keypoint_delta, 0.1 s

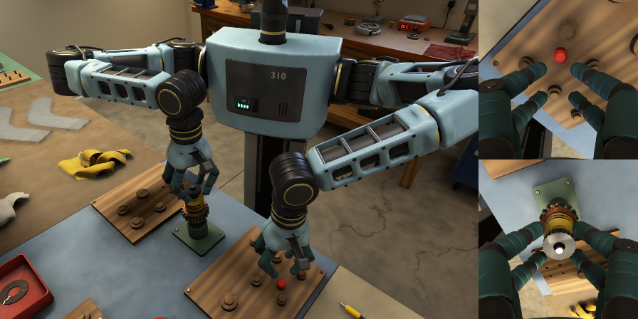R -100 452 481, 0 100 0, -84 0 -54, 27, tips 19 -21 132, 19 22 131, -19 22 131, -19 -22 131. L 84 537 356, 0 100 0, -98 0 -18, 23, tips 19 20 131, 19 -20 131, -19 -20 131, -19 20 131. Base. Camera 1467, 0 61 79, 100 0 0

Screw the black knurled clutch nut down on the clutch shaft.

R500500500475501514525501485t500500500i500500500m500500500r500500500 L500500500495500499504500501t500499500i500500500m500500500r500500500 B500500500
